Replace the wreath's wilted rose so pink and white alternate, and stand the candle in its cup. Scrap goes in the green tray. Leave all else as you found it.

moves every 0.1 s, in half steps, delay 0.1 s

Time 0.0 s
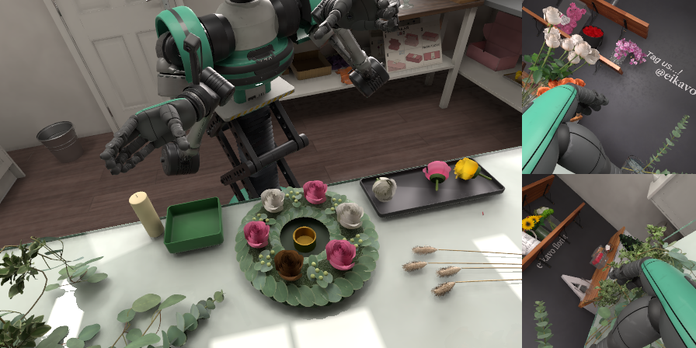C542 R445568342511504401401501489096t515488623i521606624m504606625r487607622l472604602e422634421 L532545389460509409416537540096t515512623i521394624m504394625r487393622l472396602e568617481

hold
E490506
E465521
E435539
E416551
E419549
E443534
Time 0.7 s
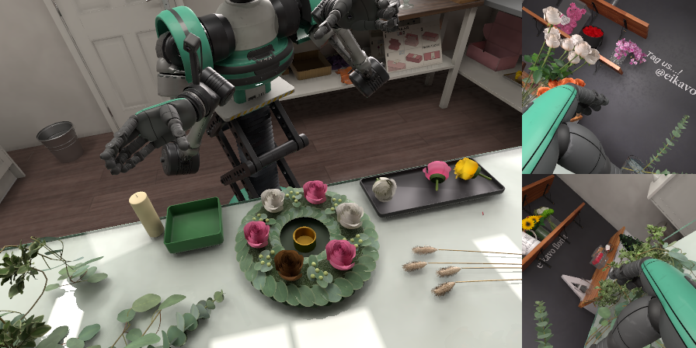C542 R445568342511504401401501489096t515488623i521606624m504606625r487607622l472604602e422634421 L531545389460509409416537540096t515512623i521394624m504394625r487393622l472396602e568617481

hold
hold
hold
hold
hold
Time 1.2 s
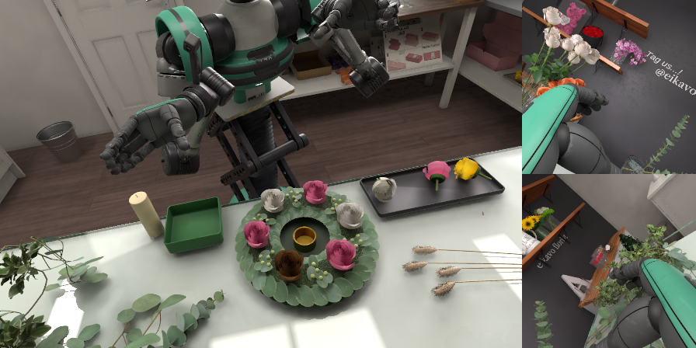C542 R445568342511504401401501489096t515488623i521606624m504606625r487607622l472604602e422634421 L531545389460509409416537540096t515512623i521394624m504394625r487393622l472396602e568617481

hold
R506508498504492504500t500501500r500499500
R514518495505484508500t500502501i500498501m500498500r500498500l500499501
R522528493509476515500t500506502i500496501m500496500
R527534492511472517500t500502501i500498501m500498500r500498500l500499501
R529538490513470519500i500499500m500498500r500498500l500499501
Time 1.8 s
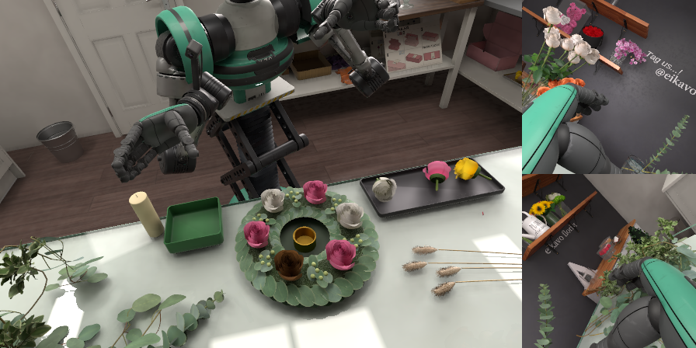C542 R449572341523510403403494476096t515492624i521602625m504604625r488605622l472603603e419634423 L532546389460509409416537540096t515512623i521394624m504394625r487393622l472396602e568617481

R529538488513468519500t500501500i500499500m500498500r500498500l500499500e457496519
R529536488513468519500t500504501i500497501m500499500r500498500l500498501
R531536490515468519500t500502500i500498500m500498500r500498500l500501500
R531536490515468519500t500503500i500498500m500499500r500498500l500498501
R531536488513468521500t500508502i500496501m500497501r500497500l500497502
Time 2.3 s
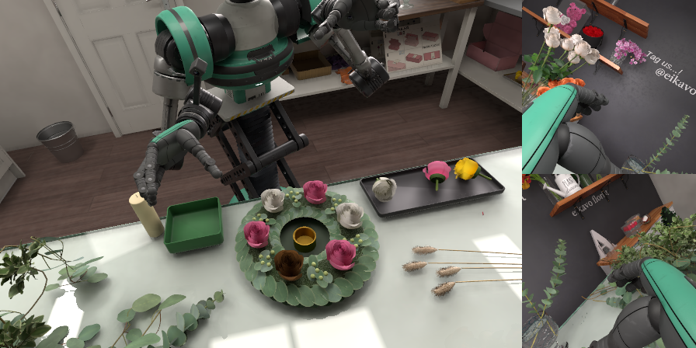C542 R458583338545527415415483449091t515495625i521599626m504601625r488601622l472602603e409634428 L531546389460509409416537540096t515512623i521394624m504394625r487393622l472396602e568617481

R531538488513468521500t500501500i500499500m500499500l500499501
R531536488513468519500t500506501i500497501m500498500r500497500l500499500e460478493
R531536488513468519500t500496498i500501499
R531534486513468519500t500499500i500500499r500497500l500499501
R531536486513468519500t500512501i500493501m500496500r500498500
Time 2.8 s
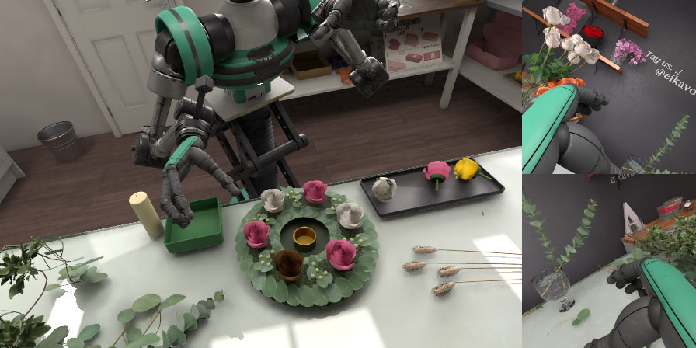C542 R467593336560545434437477426085t515498625i521597626m504599625r488597622l473595607e400630428 L531546389460509409416537540096t515512623i521394624m504394625r487393622l472396602e568617481

R533536486513468519500t500502500i500498500m500496500r500497500l499500500
R533536486513468519500i500498500m500496500
R533534486513468519500t500497499m500499500r500498500l500498501
R533534486513468519500t501513501i500493501m500496500
R533534486513470519500t500501499i500498499m500497500r500498500
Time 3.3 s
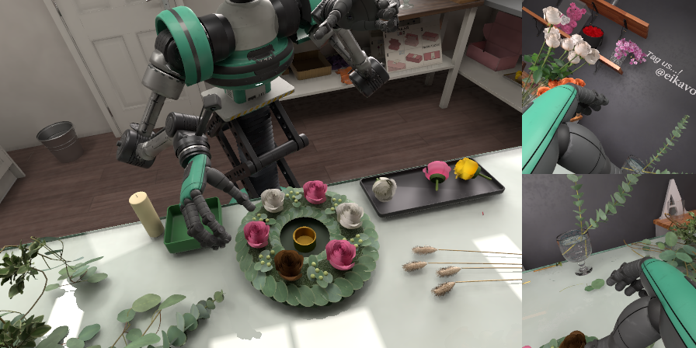C542 R476603333566563459465478409077t515502625i521593626m504594625r488594622l472595607e394623422 L531546389460509409416537540096t515512623i521394624m504394625r487393622l472396602e568617481

R529530488511474517500t500502500i500499500m500498500
R521522489509480513500t500509499i500495500m500495500
R512512495505488508500t500496499i500501500m500500499
R508506499502494504500m500501500
R504502498
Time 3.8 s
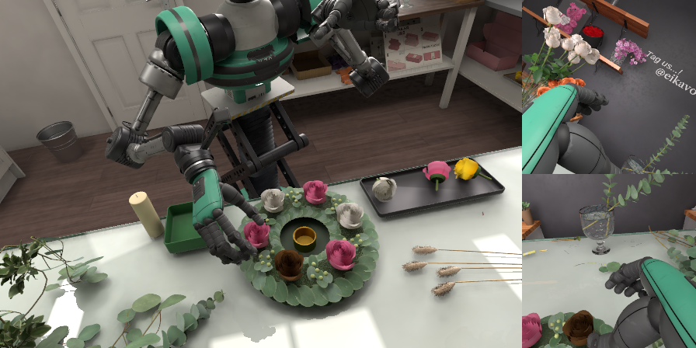C542 R482610332564573476484483403067t515508625i521589626m504590625r488592622l472594607e393616414 L532546389460509409416537540096t515512623i521394624m504394625r487393622l472396602e568617481

R502500498500498500500
R500500500t500499500
hold
R502502502t500502500i500499500m500498500r500498500l500498501
R518516499t500505501m500499500
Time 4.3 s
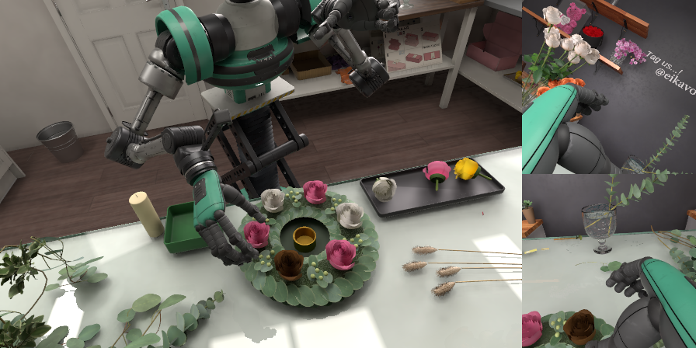C542 R482610331565573477485482403075t515502624i521591626m504592625r488592622l472594608e393616414 L531546389460509409416537540096t515512623i521394624m504394625r487393622l472396602e568617481

R536534496t500503500m500498500r500498500e523512491
R549550493t500503500m500499500r500498500l500498501
R549556489t500510500i500496500m500497500r500497500l500497501
R543554491500500500500t500501500m500497500
R533546492t500505500
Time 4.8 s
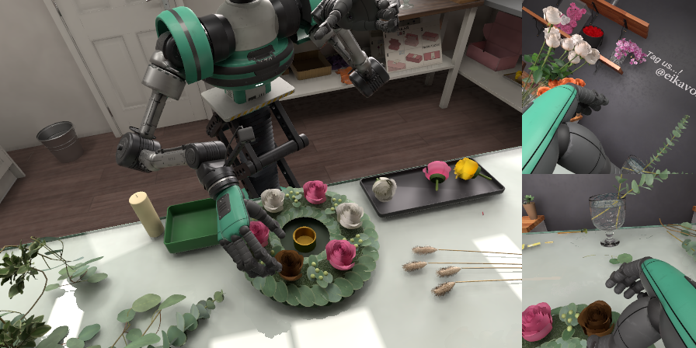C542 R492621329565573477485483403063t515511625i521588626m504588625r488588622l472590609e399620413 L532546389460509409416537540096t515512623i521394624m504394625r487393622l472396602e568617481

R522530493t500496500
R512518497m500499500
R504508498
hold
hold
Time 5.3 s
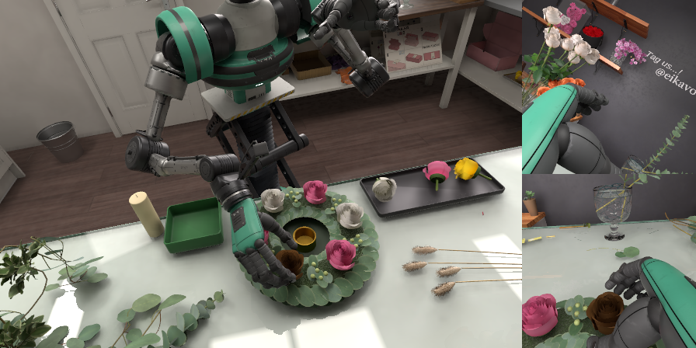C542 R496627328565573477485483403064t515507625i521586626m504586626r488587622l472589609e404623413 L531546389460509409416537540096t515512623i521394624m504394625r487393622l472396602e568617481

hold
Rt500504500i500496500m500494500r500494500l500495500
Rt500510500i500490500m500489500r500489500l500490500
Rt500510500i500489500m500488500r500488500l500489500
Rt500510500m500487500r500488500l500490500
Rt500502500i500499500m500499500l500493500
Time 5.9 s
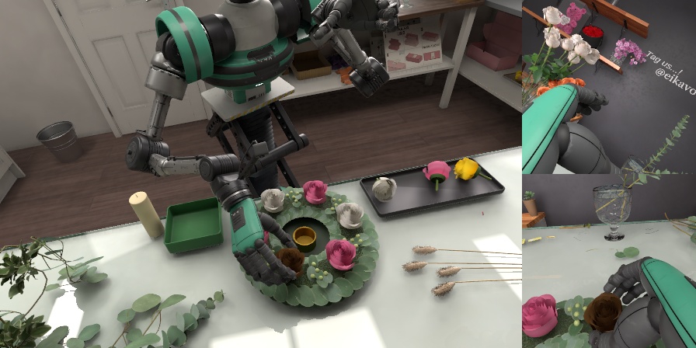C542 R496626328565573477485482403049t515515625i521579626m504578626r488577622l472579609e404623413 L531546389460509409416537540096t515512623i521394624m504394625r487393622l472396602e568617481

Rt501513498i500493499m500497498r500499500l500498500
R502502502t502527493i499486497m500493497
Rt503537488i499479495m500488496
R500486500t502534489m501486496
R500462500t502534488i499476494m501482495r500496500l500497500
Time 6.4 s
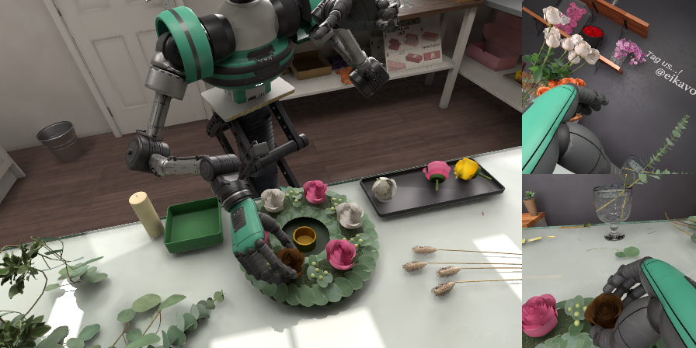C542 R496627328565573477485482403043t516520624i522578625m503579626r488573622l472574610e404623413 L532546389460509409416537540096t515512623i521394624m504394625r487393622l472396602e568617481

R498430500
R496402502500498502500i498477495e502466464
R487400509494492506500e486458469
R470418522485484511500
R458448531481476517500m503481495r500495499
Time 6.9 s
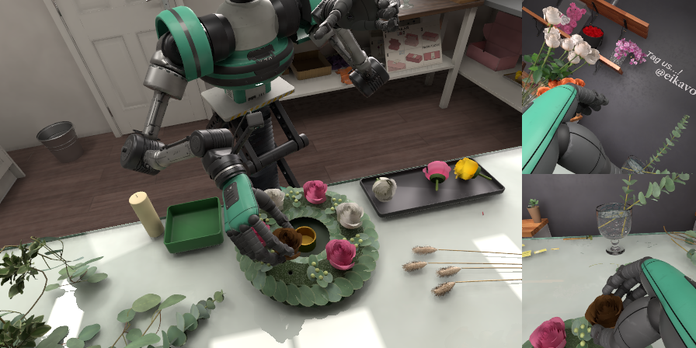C542 R495609329564574477488481403042t516520624i522576625m502578626r488569622l472571610e404617407 L532545389460509409416537540096t515512623i521394624m504394625r487393622l472396602e568617481

R454466535479472519500
R454476535479472519500t502535488r500498499
R454482535479472519500i498480495r500501500
R454486535477472519500
R453490537477472519500t502535488r500499500
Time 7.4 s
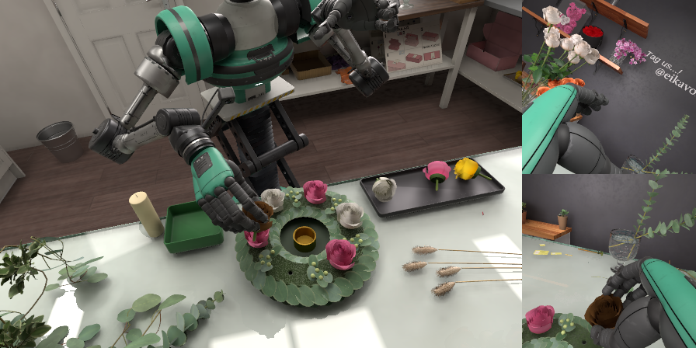C542 R483601338557579477514464408042t516520624i522575625m503578626r487568621l472571610e386607412 L531546389460509409416537540096t515512623i521394624m504394625r487393622l472396602e568617481

R453494537477472521500
R454498535479472521500
R454502535479474519500
R454506535479474519500
R451508537479474519500
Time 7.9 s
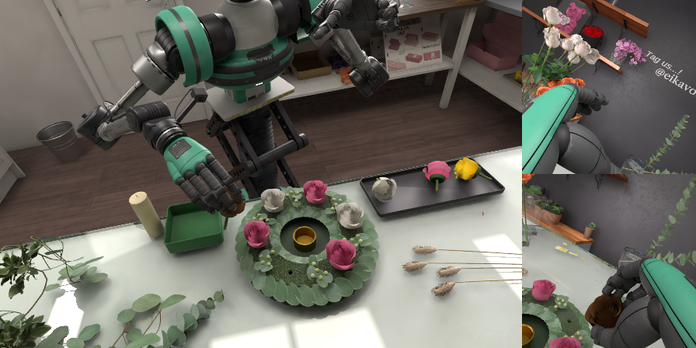C542 R472600347549583474543451424042t515520624i522575625m503578626r487568621l472571610e375604426 L532546389460509409416537540096t515512623i521394624m504394625r487393622l472396602e568617481

R452510535479472521500
R451514537479472521500
R453518537479472521500
R453522537479472519500
R453524537479472519500
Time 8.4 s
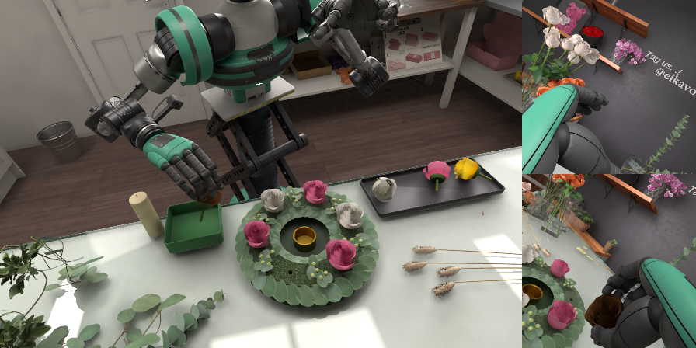C542 R460602356541585468567448448042t515520624i522575625m503578626r487568621l472571610e372609441 L531546389460509409416537540096t515512623i521394624m504394625r487393622l472396602e568617481

R453526537481474519500
R453530537481474521500
R453534537481472521500
R453536537479472521500
R456534533481474519500
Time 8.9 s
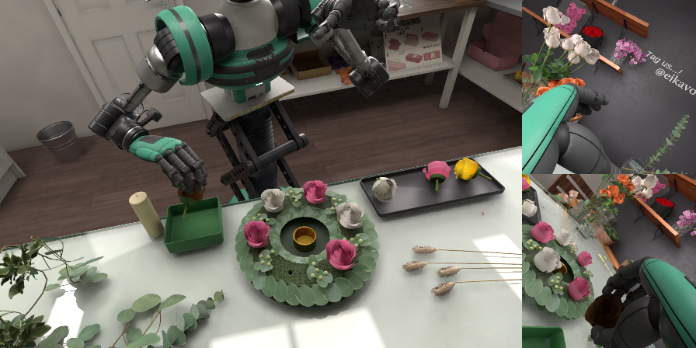C542 R448609365536585461585453477042t515520624i522575625m503578626r487568621l472571610e374614454 L531546389460509409416537540096t515512623i521394624m504394625r487393622l472396602e568617481

R464530530485478515500
R475522520491484509500
R485514511496492506500
R494508506498496504500
Rt501535488m502481493
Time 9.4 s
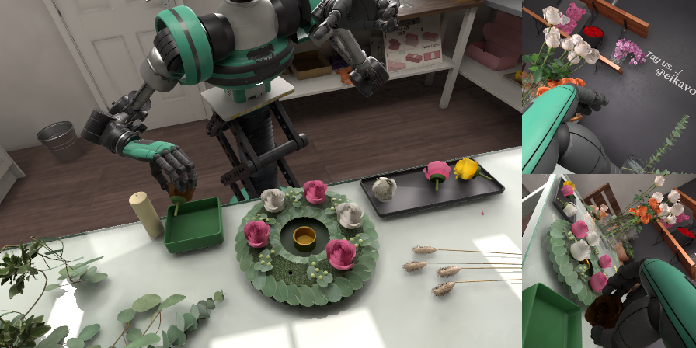C542 R440615371534583455592461497042t515520624i522575625m503578626r487568621l472571610e376616462 L531546389460509409416537540096t515512623i521394624m504394625r487393622l472396602e568617481

hold
hold
R502508498501498510500
R506520496501496520500
R510530493498494528500
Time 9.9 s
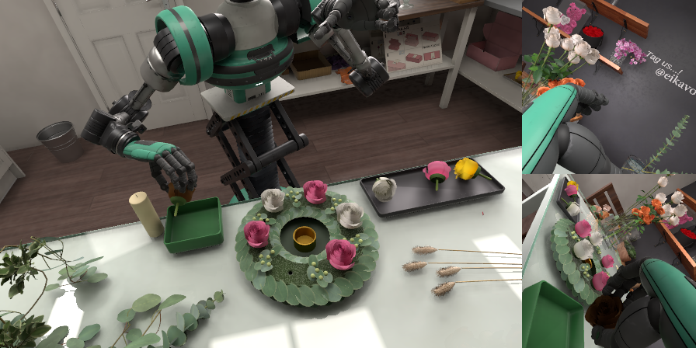C542 R440616372531584456593464498042t514520624i522575625m503578626r487568621l472571610e375616462 L531546389460509409416537540096t515512623i521394624m504394625r487393622l472396602e568617481

R512540493498492534500
R512554493500492534500
R510564495500494530500
R504564496499496518500
R502554500499498508500
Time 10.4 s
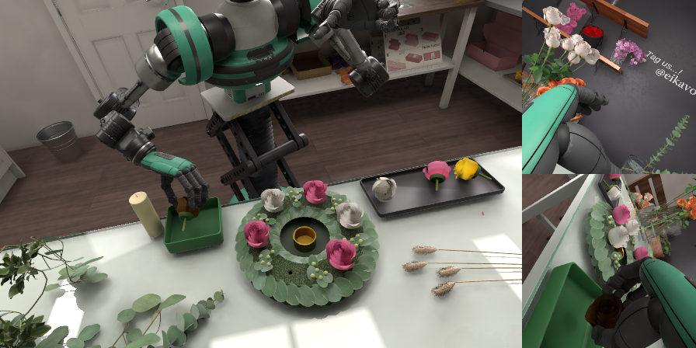C542 R441628370511589456599490504042t514520624i522575625m503578626r487568621l472571610e370609455 L532546389460509409416537540096t515512623i521394624m504394625r487393622l472396602e568617481

R500538502
R500522502t502527493i498485497m502485496
R500510500t500509498i499495499m501495499r500499500
Rt500499500i500501500m500501500r500501500l500501500
Rt500499500r500502500l500502500
